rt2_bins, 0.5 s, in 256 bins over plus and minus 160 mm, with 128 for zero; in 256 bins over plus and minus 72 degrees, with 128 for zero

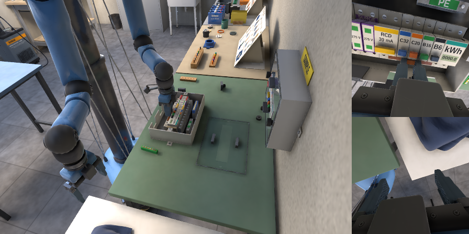R 360 -528 133, 0 0 -100, 0 -100 0, 94. L 388 -55 73, -1 0 -100, 17 -98 0, 15. Base. Camera 818 -707 738, -39 64 -67, 89 45 -8

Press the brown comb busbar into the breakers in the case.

0 128 128 128 128 128 128 0 128 128 118 128 128 128 237 128 128 128
